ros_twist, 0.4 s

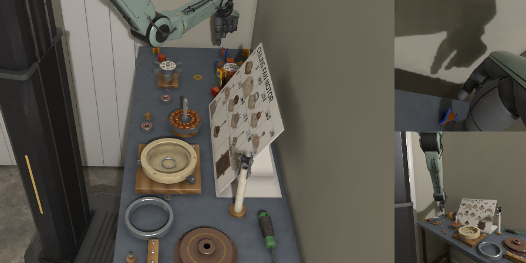R 378 603 81, -1 0 -100, 23 97 -1, 25, tips 19 25 149, 20 87 150, 8 52 90, -13 48 79. Base. Camera 506 -1028 1019, -9 74 -66, 98 17 5

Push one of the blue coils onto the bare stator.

twist: {linear: {x: 0.003, y: 0.014, z: -0.006}, angular: {x: 0.00, y: 0.00, z: 0.00}}
gripper: {position: 0.025}
thumb: {thumb_x: 0.000, thumb_y: 0.000, thumb_z: 0.000}
index: {index_x: 0.000, index_y: 0.000, index_z: 0.000}
middle: {middle_x: 0.000, middle_y: 0.000, middle_z: 0.000}
ring: {ring_x: 0.000, ring_y: 0.000, ring_z: 0.000}
cmd_vel: {linear: {x: 0.000, y: 0.000}, angular: {z: 0.000}}
